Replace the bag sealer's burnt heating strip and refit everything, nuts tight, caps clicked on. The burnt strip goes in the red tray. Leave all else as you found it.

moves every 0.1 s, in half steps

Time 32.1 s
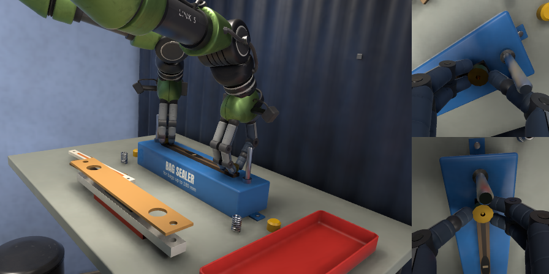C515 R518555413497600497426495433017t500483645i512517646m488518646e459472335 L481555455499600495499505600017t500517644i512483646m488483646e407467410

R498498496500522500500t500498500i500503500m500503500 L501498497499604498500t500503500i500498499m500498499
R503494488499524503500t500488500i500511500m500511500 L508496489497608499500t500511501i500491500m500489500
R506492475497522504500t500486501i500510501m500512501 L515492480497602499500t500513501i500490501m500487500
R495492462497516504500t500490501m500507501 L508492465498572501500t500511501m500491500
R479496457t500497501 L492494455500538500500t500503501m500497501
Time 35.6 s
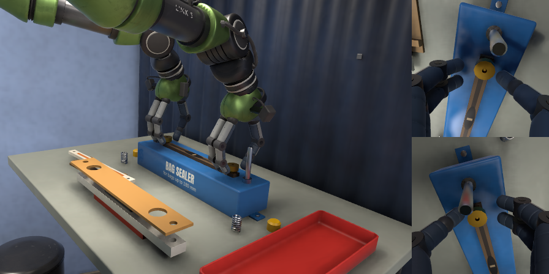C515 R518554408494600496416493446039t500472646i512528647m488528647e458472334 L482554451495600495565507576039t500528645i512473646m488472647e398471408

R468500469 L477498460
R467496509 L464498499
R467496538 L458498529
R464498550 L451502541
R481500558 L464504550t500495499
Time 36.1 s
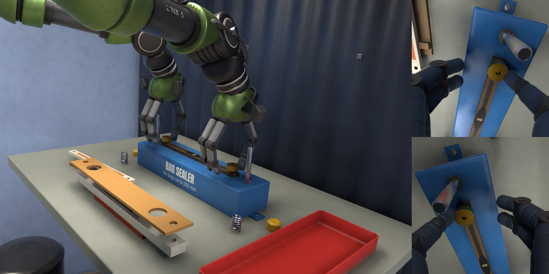C515 R514554409495600496416494446048t500463646i512528647m488528647e456473332 L478554450496600495566506575048t500538647i512473646m488472647e392473405

R507500548t500510499 L491504551t500490498
R537496507t500510499 L529500519t500489498
R549496464t500503500 L557496480t500497499
R525500435t500499500 L540496444t500501500
R489500434t500498500 L506496433t500502501
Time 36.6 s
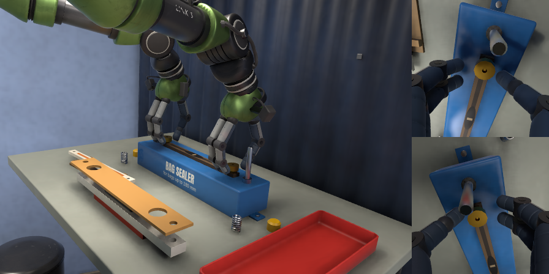C515 R518554410494600496416493446038t500472646i512528647m488528647e458472334 L482554453495600495565507575038t500528645i512473646m488472647e398471407

R468500469 L477498460
R465496510 L465498501
R465496539 L458498529
R464498550 L451502541
R483500557 L464504550t500496499
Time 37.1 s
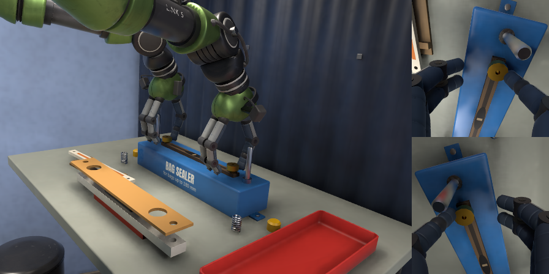C515 R514554409495600496416494447048t500462646i512528647m488528647e456473332 L478554450496600495566506575048t500537647i512473646m488472647e392473405

R507500548t500511499 L490504549t500490498
R537496507t500510499 L529500519t500490498
R549496464t500503500 L557496480t500497499
R525500435t500499500 L541496446t500501500
R489500434 L506496433
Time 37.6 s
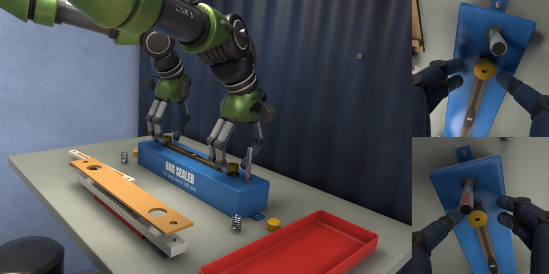C515 R518554410494600496416493445038t500472646i512528647m488528647e459472334 L482554453495600495565507575039t500528645i512473646m488472647e398471408

R468500469 L477498460
R467496509 L462498500
R465496539 L458498529
R464498550 L453502540t500499500
R479498554 L464504546t500495500
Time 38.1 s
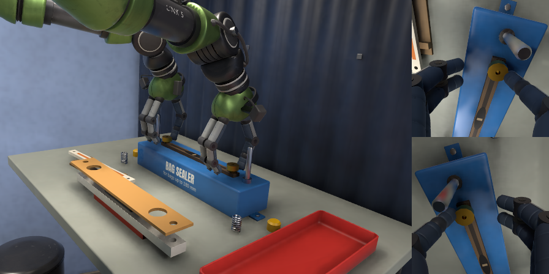C515 R513554410494600497416494446048t500463646i512528647m488528647e456473332 L477554451496600495566506575048t500538646i512473646m488472647e392473405

R503500543t500510499 L488504544t500490499
R522498518t500510499 L518500520t500489499
R531496494t500503500 L540496496t500496499
R524500484 L536498483t500501500
Rt500498500 L523498487
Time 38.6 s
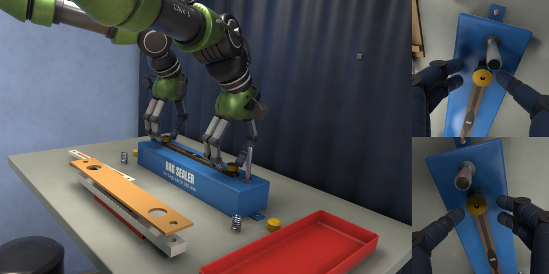C515 R516554413494600496416493446038t500472646i512528647m488528647e459472337 L480554454495600495565507576039t500528645i512473646m488472647e397471408

R506500495
hold
hold
hold
hold
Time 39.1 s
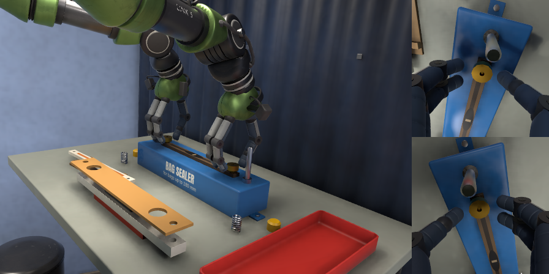C515 R517554413494600496416493445040t500471646i512528647m488528647e459472337 L481554454495600495565507576040t500529645i512473646m488472647e398471408

R498498496
R498498496 L499498498
hold
R497498499 L497498499
hold
hold
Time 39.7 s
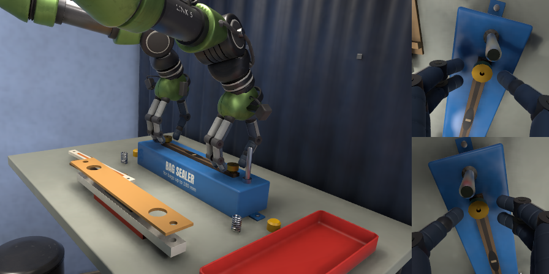C515 R517554413494600496416493446040t500471646i512528647m488528647e459472336 L481554454495600495565507576040t500529645i512473646m488472647e397471408

hold
R508498485 L506498493
R516498468 L512498483
R499498452 L501498464
R474498450 L485498450
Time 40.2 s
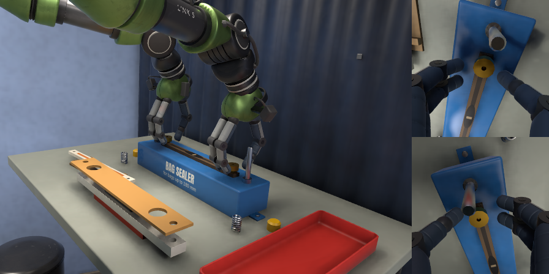C515 R518554410494600496416493446040t500471646i512528647m488528647e458473333 L482554452495600495565507576040t500529645i512473646m488472647e398471407

R467498476 L470498470
R469498510 L466498503
R469498537 L458500529
R466500549 L451502541
R483500557t500506499 L466502549t500492499
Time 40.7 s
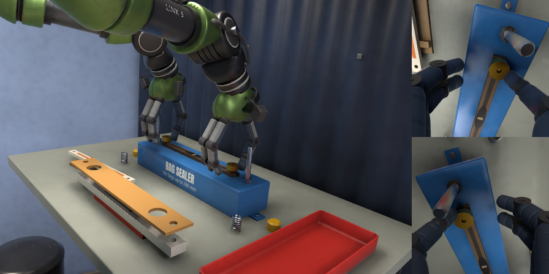C515 R514554409495600497416494446048t500462646i512528647m488528647e456473332 L478554450496600496566506575049t500538646i512473646m488472647e392473405

R509500547t500511499 L494502547498498501500t500488499
R537496504t500510499 L534498515t500489498
R548496462t500503500 L558498477t500497500
R522500434t500499500 L539498442t500501500
R485500436 L504498434t500503501
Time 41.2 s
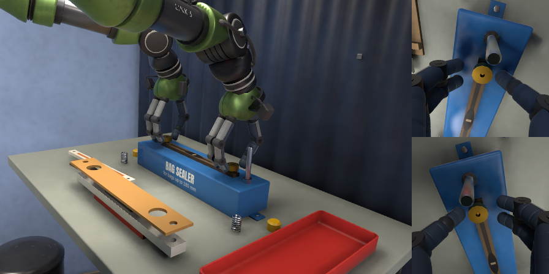C515 R518554410494600496416493446038t500473645i512528647m488528647e458473334 L482554452495600494565507575037t500527645i512473646m488472647e398471407

R467500471t500498500 L474498464
R466496512 L462498505
R466496540 L456498529
R465498552 L451502541t500499499
R484498559 L465504552t500495499
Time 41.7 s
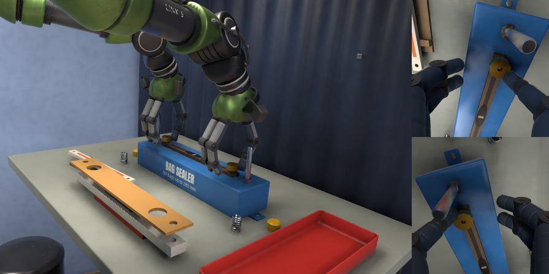C515 R514554407495600496416494447047t500464646i512528647m488528647e456473332 L479553449496600495566506574047t500536647i512473646m488472647e392473405

R509500547t500510499 L493504550t500489498
R537496504t500510499 L535498517t500489498
R547498460t500503500 L557496475t500497499
R521500433t500499500 L539496442t500501500
R487500435t500498500 L502498433t500502501
